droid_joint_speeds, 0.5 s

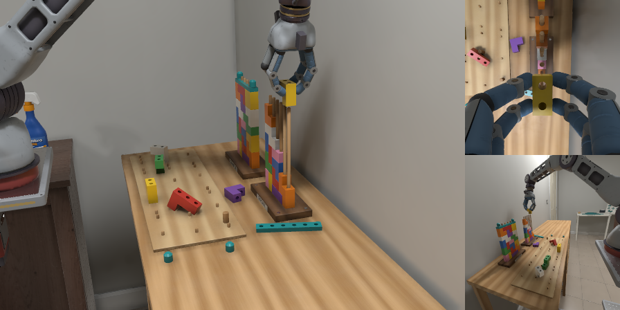R joints 24 42 59 15 85 -27, 896 -215 1142, 1 27 -96, 100 1 2, 18, tips 19 -16 146, 18 17 146, -18 16 146, -18 -17 146. Torso joints 453. Camera 498 -1220 1386, 24 91 -35, 96 -27 -4

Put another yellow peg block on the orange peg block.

[0.00, 0.01, 0.08, 0.00, -0.10, -0.03, 0.98, 0.000, 0.000, 0.000, 0.000, 0.000, 0.000, 0.000, 0.000, 0.000, 0.000, 0.000, 0.000, 0.000]
